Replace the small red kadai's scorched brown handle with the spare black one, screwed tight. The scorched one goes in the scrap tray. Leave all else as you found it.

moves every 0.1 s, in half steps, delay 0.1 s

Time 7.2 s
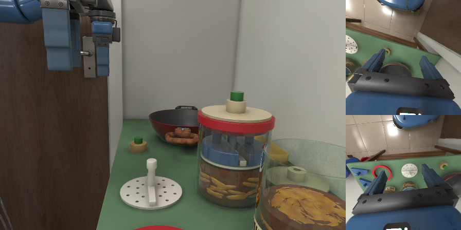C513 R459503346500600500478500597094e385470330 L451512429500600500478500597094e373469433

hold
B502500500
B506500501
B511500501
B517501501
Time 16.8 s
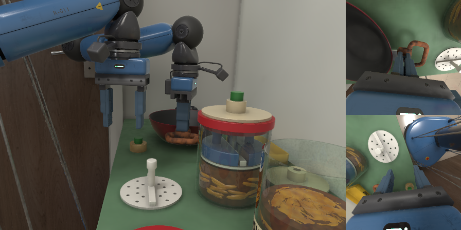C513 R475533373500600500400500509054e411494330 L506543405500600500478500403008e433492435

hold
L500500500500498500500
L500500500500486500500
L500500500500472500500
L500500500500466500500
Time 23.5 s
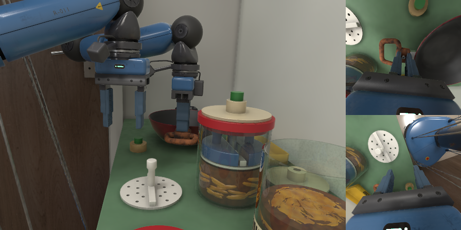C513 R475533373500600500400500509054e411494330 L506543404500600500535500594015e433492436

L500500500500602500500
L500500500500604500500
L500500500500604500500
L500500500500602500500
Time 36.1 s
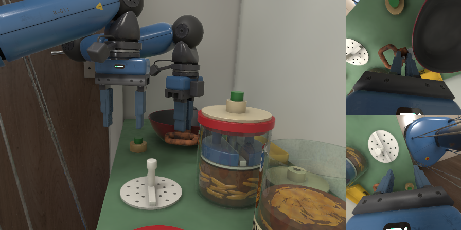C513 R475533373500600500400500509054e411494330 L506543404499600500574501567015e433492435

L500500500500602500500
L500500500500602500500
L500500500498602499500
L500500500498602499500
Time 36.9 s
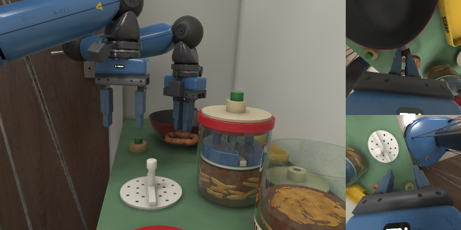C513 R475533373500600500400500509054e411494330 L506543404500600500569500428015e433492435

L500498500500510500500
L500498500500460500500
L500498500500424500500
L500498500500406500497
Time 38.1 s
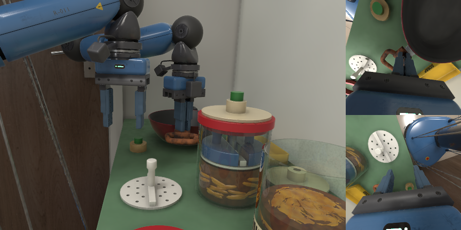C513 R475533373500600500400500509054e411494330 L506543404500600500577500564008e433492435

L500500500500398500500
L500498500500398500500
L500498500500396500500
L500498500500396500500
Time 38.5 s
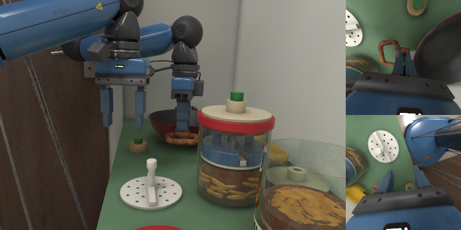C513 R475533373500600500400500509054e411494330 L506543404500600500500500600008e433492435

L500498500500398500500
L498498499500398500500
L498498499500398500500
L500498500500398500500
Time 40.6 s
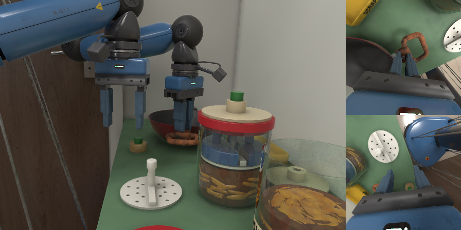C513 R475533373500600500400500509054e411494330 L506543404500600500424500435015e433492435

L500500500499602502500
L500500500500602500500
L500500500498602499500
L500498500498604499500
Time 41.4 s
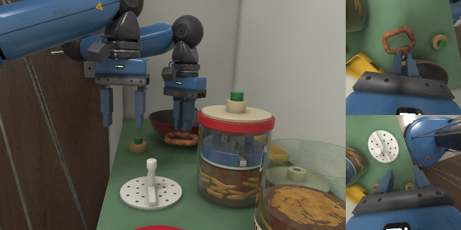C513 R475533373500600500400500509054e411494330 L506543404500600500427500569015e433492435

L500500500500604500500
L500500500500604500500
L500500500500604500500
L500498500500604500500
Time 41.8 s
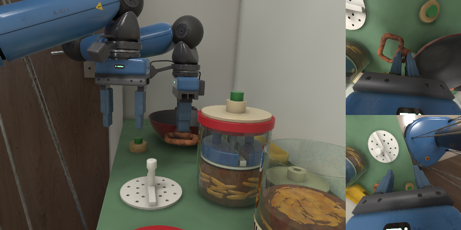C513 R475533373500600500400500509054e411494330 L506543404500600500508500600015e433492435

L500498500500604500500
L500500500500604500500
L500500500500602500500
L500500500498602499500
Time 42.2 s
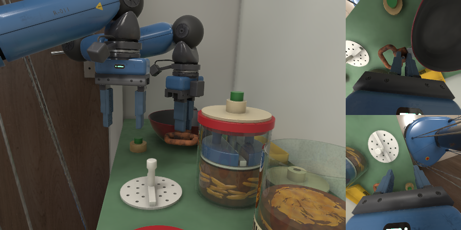C513 R475533373500600500400500509054e411494330 L506543404500600500570500572015e433491435

L500500500498604499500
L500500500500604500500
L500500500500604500500
L500500500500604500500
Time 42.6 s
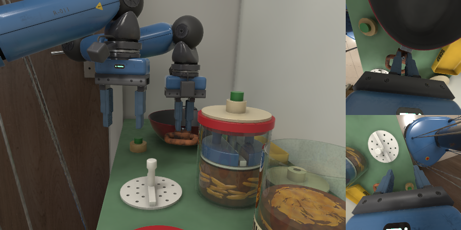C513 R475533373500600500400500509054e411494330 L506543404500600500600500491015e433492435

L500500500500604500500
L498500499500600500492
L498500499498586499500
L500500500498562499500
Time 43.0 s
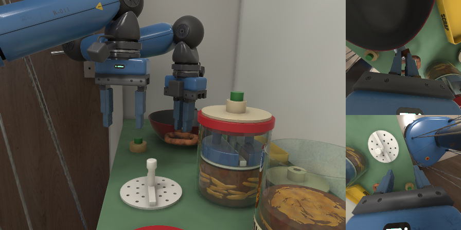C513 R475533373500600500400500509054e411494330 L506543404499600500572500430015e433491435

L499500502500510500500
L500500500500460500500
L500500500500424500497
L499500502502404501500
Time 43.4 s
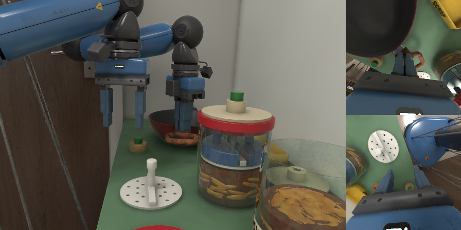C513 R475533373500600500400500509054e411494330 L506543404500600499569500427008e433492435

L499498502502398501500
L500498500500396500500
L500500500500396500500
L500500500500396500500
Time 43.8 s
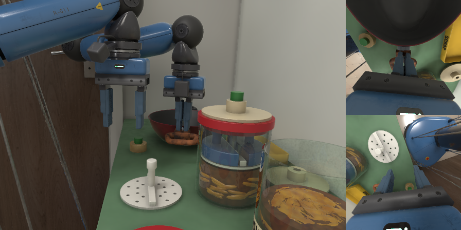C513 R475533373500600500400500509054e411494330 L506543404500600500599500487008e433492435

L500500500500396500500
L500500500500396500500
L500500500502398501500
L500500500502398501500
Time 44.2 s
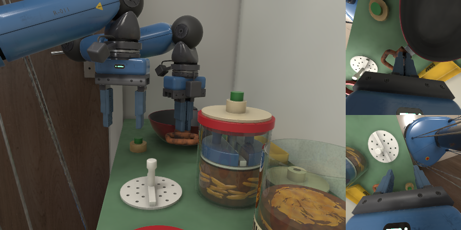C513 R475533373500600500400500509054e411494330 L506543404500600500572500569008e433492435

L500498500500396500500
L500498500498396499500
L500500500500396500500
L500500500500396500500
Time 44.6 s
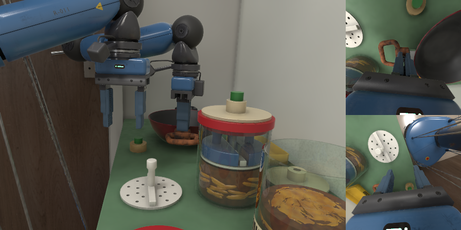C513 R475533373500600500400500509054e411494330 L506543404500600500512500599008e433492435

L500500500500396500500
L500500500500396500500
L498498499500398500500
L498498499500398500500
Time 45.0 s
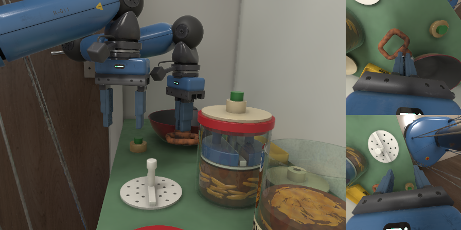C513 R475533373500600500400500509054e411494330 L506543404500600500437500578008e433492435

L500500500500396500500
L500500500500396500500
L500500500500396500500
L500500500500396500500
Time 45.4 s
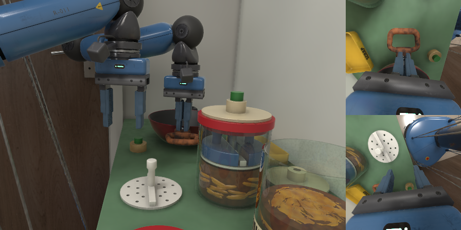C513 R475533373500600500400500509054e411494330 L506543404500600500401500511008e433492435

L500500500500396500500
L500498500500398500500
L500498500500414500500
L500496500500434500500
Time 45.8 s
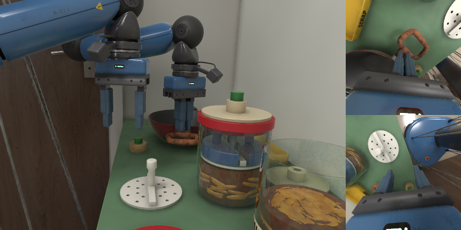C513 R475533373500600500400500509054e411494330 L506543404499600500422499437008e433492435

L500492500500464500500
L500488500500488500500
hold
hold
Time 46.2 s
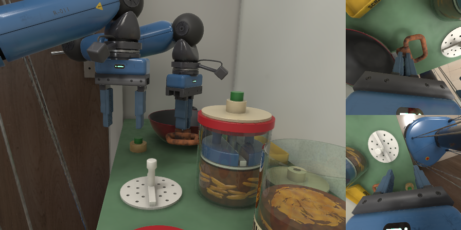C513 R475533373500600500400500509054e411494330 L506541404499600500445499416008e433491435

hold
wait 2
L498498499
hold
hold
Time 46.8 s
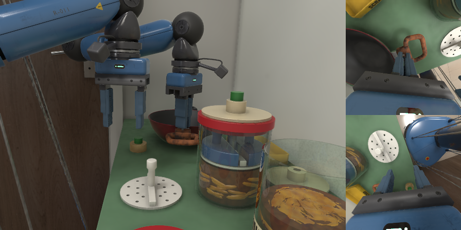C513 R475533373500600500400500509054e411494330 L506541404499600500445499416008e433491435

hold
R506502515 L499482502
R514506534 L497466510500498500500
R525508552 L492470539500492500500
R537510567500498500500 L485484572500486500500
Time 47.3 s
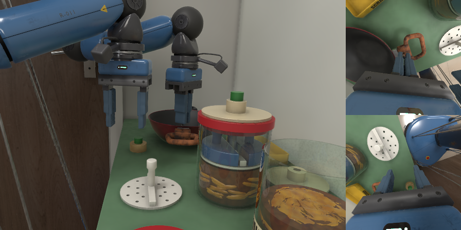C513 R476534376500600500400500509054e414495331 L506537405500600500446499416008e433492436

R552510570 L480494591500482500500
R561510568 L478496597500482500500
R568508563 L479496592500482500500
R570506560501500498500 L482498582503484500500
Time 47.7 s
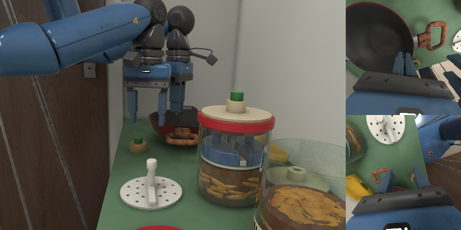C513 R487536391500600500400500508054e428497341 L502535423500600499456499410008e426494442

R568506553 L485498562503488500500
R563506546 L489498540502492501500
R549504535 L495498519
R530502523 L499500507
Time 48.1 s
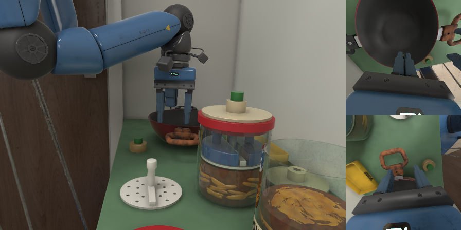C513 R502538403500600500400500508054e442496353 L498534437500600500465500406008e422496446

R514500511
hold
hold
hold
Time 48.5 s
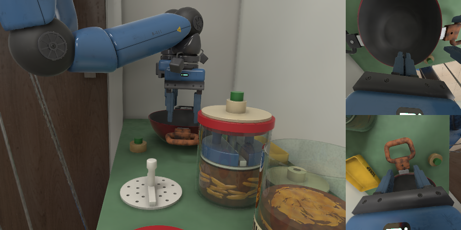C513 R506538406500600500400500508054e446495356 L498534438500600500465500406008e422496446

hold
R500516500500498500500
R500534500500496500500
R500538500
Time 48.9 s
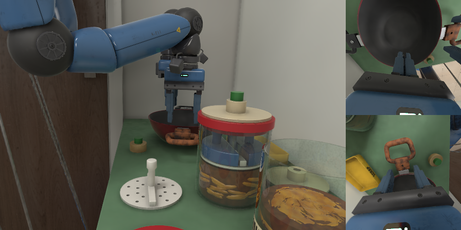C513 R506541406500600500400500507054e446495356 L498534438500600500465500406008e422496446

R500534500
R498520499
hold
hold
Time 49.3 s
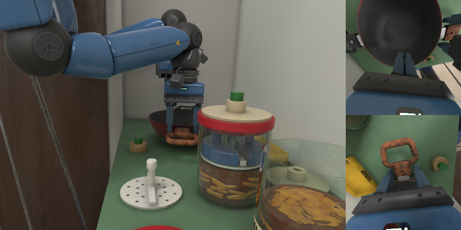C513 R506546406500600500400500506054e445496355 L498534438500600500465500406008e422496446

R500500500500500500482
hold
hold
hold
hold
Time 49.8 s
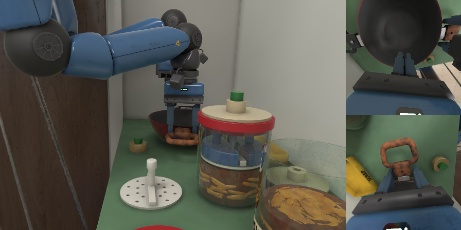C513 R506547406500600500400500506040e445496355 L498534438500600500465500406008e422496446

hold
hold
R500498500500500500495
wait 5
R498496499
hold
hold
R498498486
R496498472
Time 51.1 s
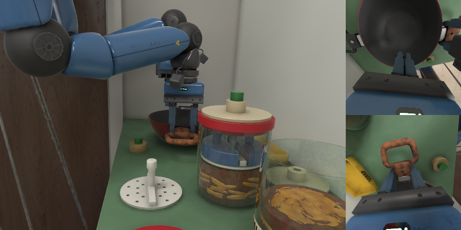C513 R506546406500600500400500506040e445496355 L498534438500600500465500406008e422496446

R495498464
R500494464
R513476477500498500500 L498500499
R535458494500494500500
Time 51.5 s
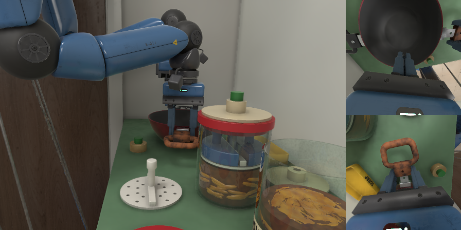C513 R506546399500600500400500506040e442496351 L498534438500600500465500406008e422496446

R561464517498492499500
R580478531497494500500
R589488539500494500500
R592494538500494500500
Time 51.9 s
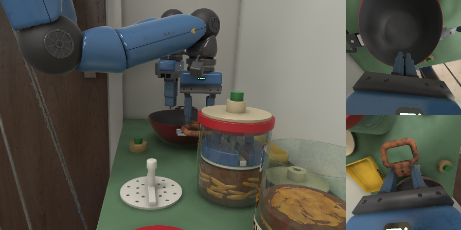C513 R518539402500600500400500501040e453494358 L498534438500600500465500406008e421496446

R592498538500494500500
R591500540501494498500
R588508540501494498500
R585518538501494498500
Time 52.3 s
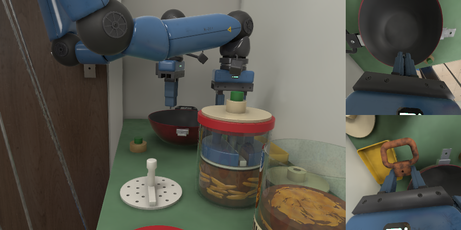C513 R538539410499600500400499497040e471485368 L498534438500600500465500406008e421496446

R566538529500492497500
R542558517500494497500
R519562508501496498500
R506556502
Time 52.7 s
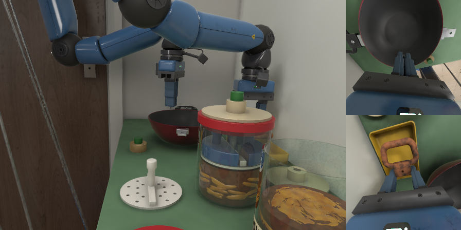C513 R553549417500600499400500491040e488470377 L498534438500600500465500406008e421496446

R497546500
R497532500
R499516502
hold
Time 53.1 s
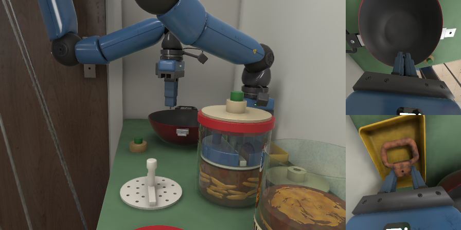C513 R553557417500600500400500491040e491466379 L498534438500600500465500406008e421496446

R500500500
hold
hold
R498500499500500500510
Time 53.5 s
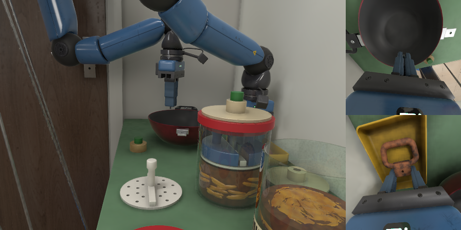C513 R553558417500600500400500491040e491465380 L498534438500600500465500406008e421496446

hold
hold
hold
R500498500
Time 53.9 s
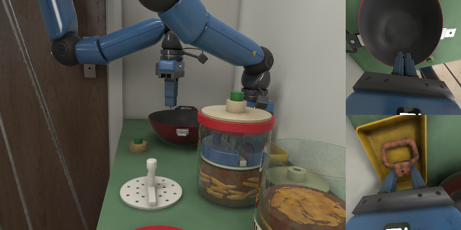C513 R553558417500600500400500491047e491465380 L498534438500600500465500406008e421496446

hold
R500496500
R500482500
R500462500500502500504
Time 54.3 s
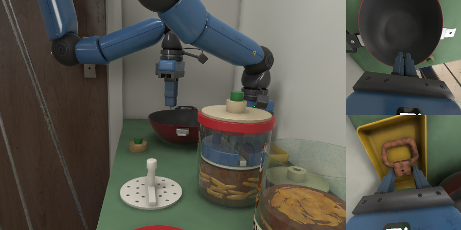C513 R553557417500600500400500491050e490467379 L498534438500600500465500406008e421496446

R500436500501504498500
R500414500502506494500
R500402500503516490500
R501398498507524485500
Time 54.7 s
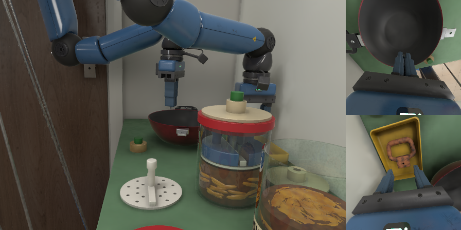C513 R554541417504600501400504495054e483475375 L498534438500600500465500406008e421496446

R502406481508530483500
R500418457508532486500
R498438430507530491500
R494458409505528494500
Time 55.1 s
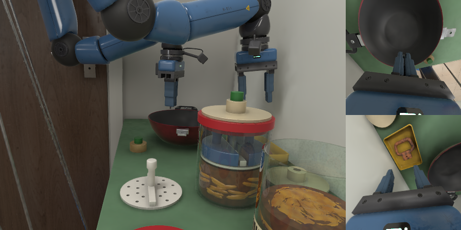C513 R554522411516599505403515518054e476482368 L498534438500600500465500406008e421496446

R493474398505526496500
R492482395504526498500
R490488396503524500500
R490492396503522500500
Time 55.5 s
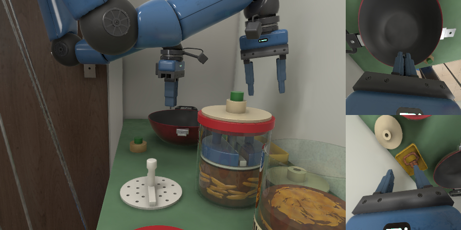C513 R553516392520598506408516535054e472486360 L498534438500600500465500406008e422496446

R491496394504520501500
R492498395504520501500
R492498395502520501500
R490500396502520501500
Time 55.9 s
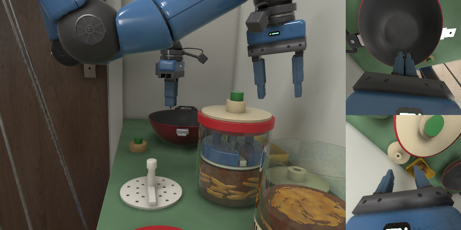C513 R550515366520598506415514551054e466490349 L498534438500600500465500406008e421496446

R490500396503520502500
R490500396503518502500
R491500397503518500500
R491500397503520500500
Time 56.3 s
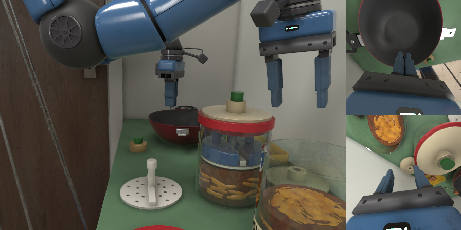C513 R548515345520598506423512562054e464491343 L498534438500600500465500406008e421496446

R490500396503520502500
R490502396503520502500
R490506396503520502500
R488510397503522502500
